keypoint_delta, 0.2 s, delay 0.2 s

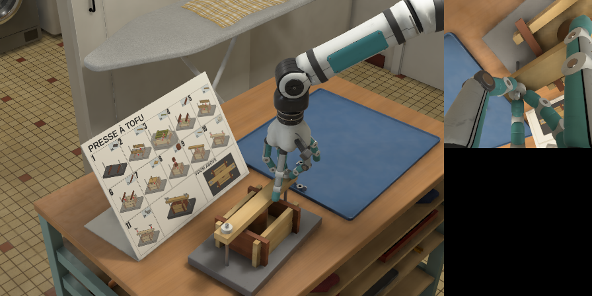R 147 940 1206, 1 100 0, -80 0 60, 17, tips 0 -16 145, 95 -31 143, 8 13 145, -11 14 145, -89 -29 145. Base. Camera 1086, 0 59 81, 100 1 0

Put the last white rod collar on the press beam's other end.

R500499500504501498497501503t500499500i501500500m500501500r499500500l500500500 B500500500
